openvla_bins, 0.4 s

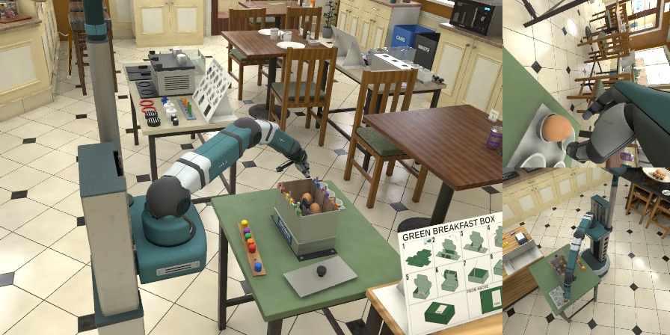R 242 30 1847, 51 74 44, -1 -51 86, 27, tips 15 17 124, 15 76 125, 6 43 74. Base. Camera 1033, 5 -86 -51

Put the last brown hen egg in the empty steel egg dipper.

127 142 136 128 127 128 72 128 128 128 128 128 128 128 128 128 128 128 128
